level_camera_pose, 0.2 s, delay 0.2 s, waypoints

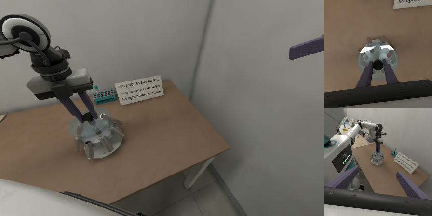R 249 58 162, -86 48 19, 26 8 96, 128. L -274 300 269, 0 100 0, 91 -1 42, 33. Base. Camera 473, 0 69 73, 100 0 0
R562515290414548519526508596128 L432575317500600500591499542033 B500500500

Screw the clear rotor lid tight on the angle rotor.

R562515291 L432575317500600500600500492044
